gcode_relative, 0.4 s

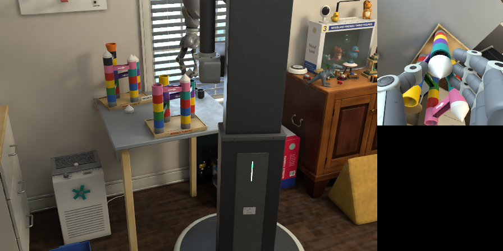R 447 204 968, -8 6 -99, -59 -80 0, 42, tips 0 -34 176, 30 30 178, 0 32 179, -30 31 178. Base. Camera -1356 247 1526, 91 -2 -42, -2 -100 -1

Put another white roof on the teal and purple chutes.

G91 G1 X-0.4 Y0.4 Z-18.7 A0.0 B0.0 C0.0 S26.8
